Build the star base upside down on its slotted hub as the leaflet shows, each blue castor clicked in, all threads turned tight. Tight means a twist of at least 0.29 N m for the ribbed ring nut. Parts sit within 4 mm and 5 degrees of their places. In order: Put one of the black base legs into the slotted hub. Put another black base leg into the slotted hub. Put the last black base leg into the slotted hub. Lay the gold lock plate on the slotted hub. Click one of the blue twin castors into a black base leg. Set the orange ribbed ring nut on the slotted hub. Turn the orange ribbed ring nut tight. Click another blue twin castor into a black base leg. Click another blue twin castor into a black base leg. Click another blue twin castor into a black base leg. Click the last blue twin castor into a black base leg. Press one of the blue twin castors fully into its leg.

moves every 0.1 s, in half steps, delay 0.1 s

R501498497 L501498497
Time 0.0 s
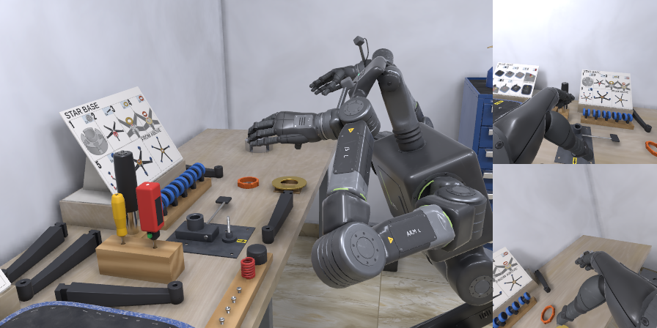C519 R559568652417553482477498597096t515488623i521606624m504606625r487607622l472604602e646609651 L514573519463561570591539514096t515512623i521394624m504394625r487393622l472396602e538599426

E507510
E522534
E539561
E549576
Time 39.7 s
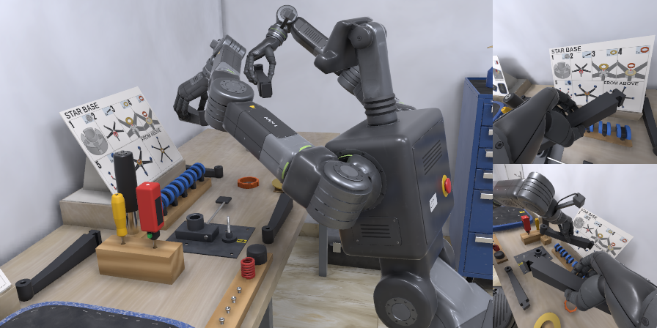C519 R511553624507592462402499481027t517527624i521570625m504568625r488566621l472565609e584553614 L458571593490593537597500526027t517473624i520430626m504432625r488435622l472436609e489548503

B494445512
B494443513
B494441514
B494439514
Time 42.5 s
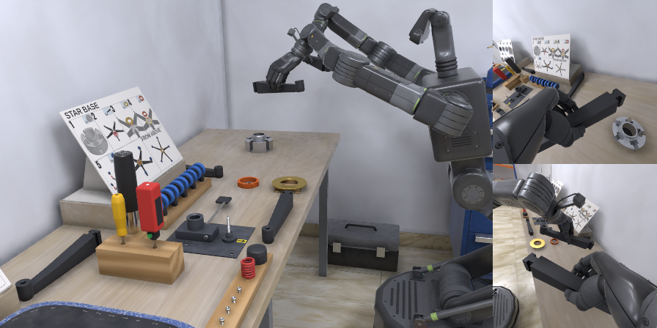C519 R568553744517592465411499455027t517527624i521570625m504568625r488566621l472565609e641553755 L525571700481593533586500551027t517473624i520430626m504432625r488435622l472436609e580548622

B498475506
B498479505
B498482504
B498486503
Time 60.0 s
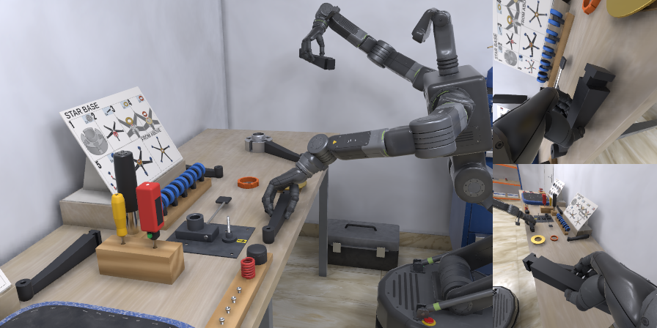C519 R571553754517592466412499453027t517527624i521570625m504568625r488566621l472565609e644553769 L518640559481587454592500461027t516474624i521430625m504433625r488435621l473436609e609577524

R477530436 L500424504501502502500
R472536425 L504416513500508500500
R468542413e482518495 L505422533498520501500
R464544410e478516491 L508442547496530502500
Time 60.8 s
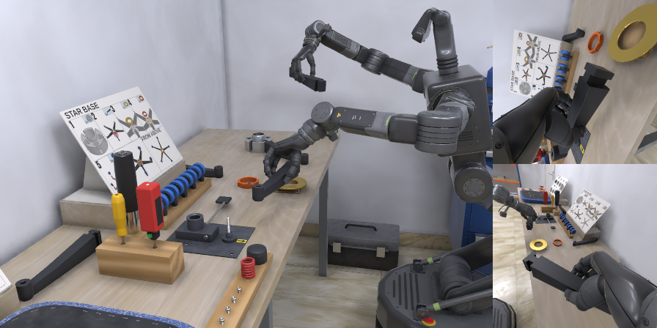C519 R556570721518592466412500453027t517527624i521570625m504568625r488566621l472565609e637561767 L519617572467585459577500436027t517474624i521430625m504433625r488436621l473436609e611574523

R463546407 L508468547499530503500
R464544409 L506468544499526503500
R466546410 L507476537498522501500
R466544410 L506478530498518501500
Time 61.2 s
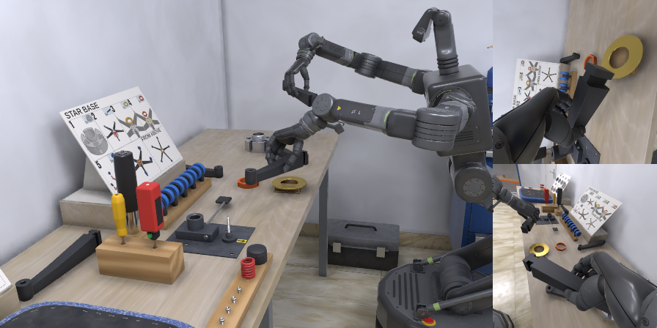C519 R548581701518592466412500453027t517527624i521570625m504568625r488566621l472565609e628564761 L520611582458584466562500421027t517474624i521430625m504433625r488436621l473436609e610572524

R464542410e455508451 L506484521500514500500
R464544410e455508444 L505486515500510500500
R464542410e454510438
R468540413
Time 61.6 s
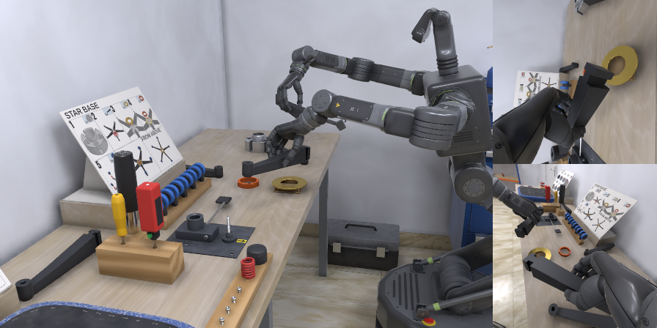C519 R539591682518592466412500453027t517527624i521570625m504568625r488566621l472565609e618566751 L520608586455584470554499416027t517474624i521430625m504433625r488436621l473436609e609571525

R472538420
R473534433
R480526445500502500500
R484520454
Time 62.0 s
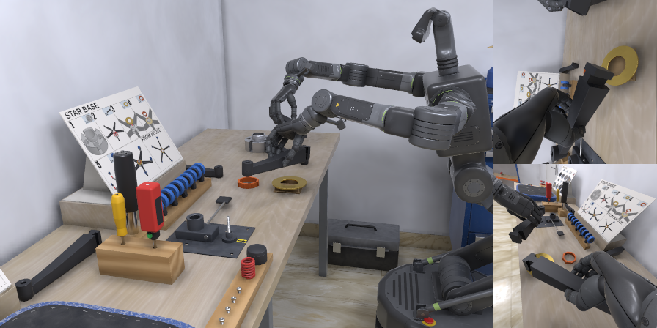C519 R532599665518592466412500453027t517527624i521570625m504568625r488566621l472565609e610570738 L520609586455584470554499416027t517474624i521430625m504433625r488436621l473436609e609571525

R488512466
R493508477
R497504490
R502498499
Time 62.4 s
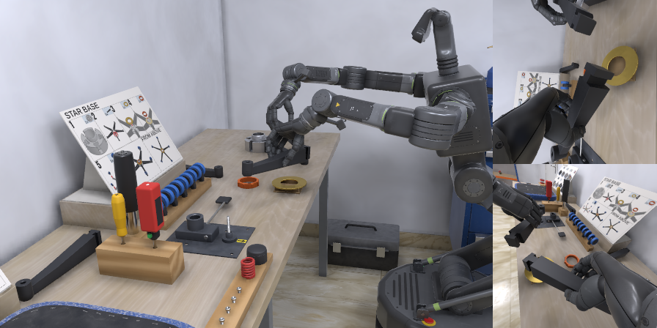C519 R529603658518592466412500453027t517527624i521570625m504568625r488566621l472565609e606571731 L520608586455584470554499416027t517474624i521430625m504433625r488436621l473436609e609571525

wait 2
R503496501
hold
B502499498
B509494493
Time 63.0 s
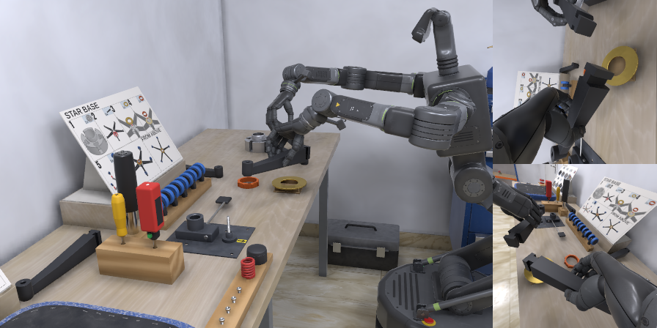C519 R529603658518592466411500453027t517527624i521570625m504568625r488566621l472565609e606572730 L520608586455584470554499416027t517474624i521430625m504433625r488436621l473436609e609571525

B519488485
B528481477
B536475470
B543470466
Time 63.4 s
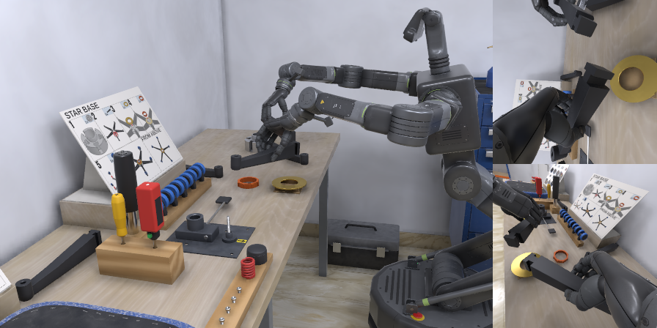C519 R523603675516592465409500458027t517527624i521570625m504568625r488566621l472565609e604572740 L511609603453584473550499413027t517474624i521430625m504433625r488436621l473436609e598571535

B549467461
B551465458
B553463456
B553463457
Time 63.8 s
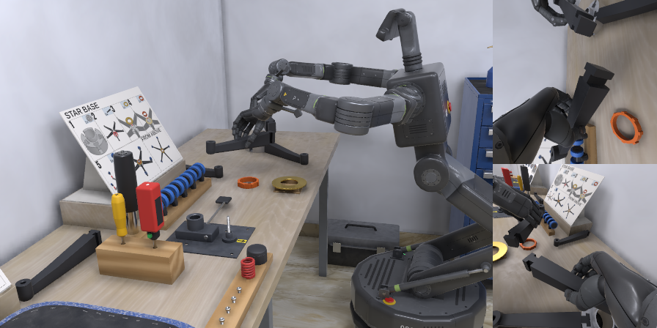C519 R512603715512592463405500470027t517527624i521570625m504568625r488566621l472565609e601572768 L491609645450584478539499408027t517474624i521430625m504433625r488436621l473436609e571571565

B551465459
B547467461
B542471466
B535476471
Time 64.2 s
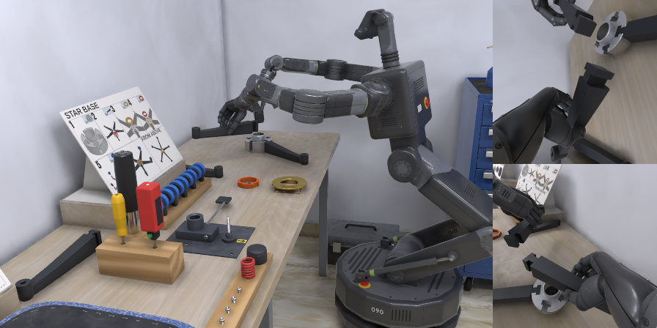C519 R506603757507592462402500481027t517527624i521570625m504568625r488566621l472565609e601572799 L477609690448584484527499404027t517474624i521430625m504433625r488436621l473436609e546571601

B526483478
L506496497501500501500 B516489487
L506494494 B507495495
L504494496
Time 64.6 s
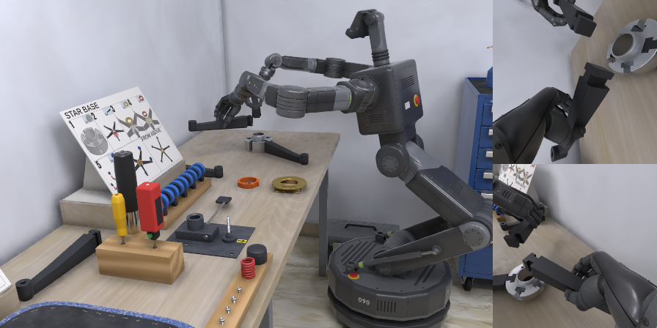C519 R505603776505592462401500487027t517527624i521570625m504568625r488566621l472565609e603571816 L472609711447584487522499402027t517474624i521430625m504433625r488436621l473436609e534571621

hold
hold
hold
hold
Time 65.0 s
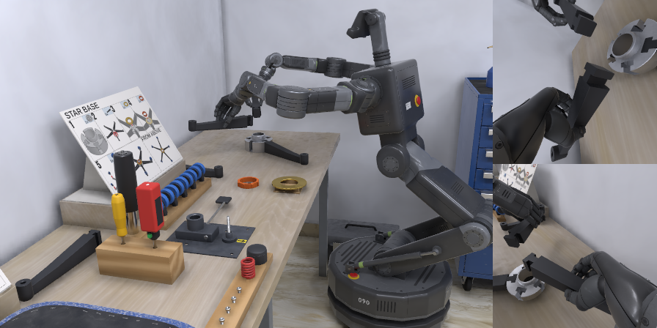C519 R505603775505592462401500487027t517527624i521570625m504568625r488566621l472565609e602572816 L472608710447584488522500402027t517474624i521430625m504433625r488436621l473436609e534571622

hold
hold
hold
hold
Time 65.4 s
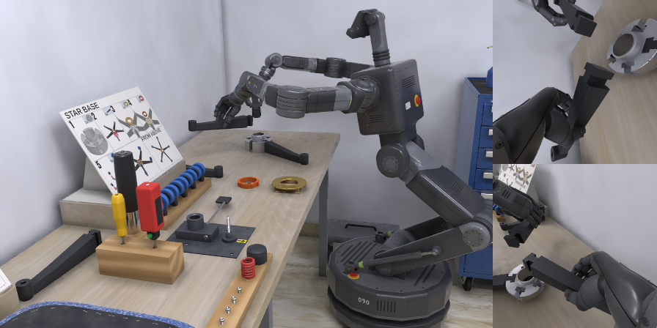C519 R505603776505592462401500487027t517527624i521570625m504568625r488566621l472565609e602572816 L472608711447584488522500402027t517474624i521430625m504433625r488436621l473436609e534571622

hold
R504516504 L502498516500508500500
R506538505 L499502530499514501500
R507558510 L498506542499520501500
R506558511499502501500 L497508547499524501500
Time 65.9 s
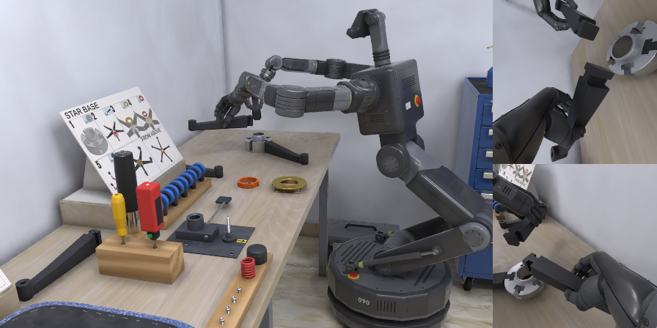C519 R506607776505592462401500487027t517527624i521570625m504568625r488566621l472565609e603574817 L472609714446584490517499401027t517474624i521430625m504433625r488436621l473436609e532571624

R506554508 L496506548500526503500
R506544505 L497504544500524503500
R506534505 L498502537501520501500
R504520504e500508500 L500502533501516501500
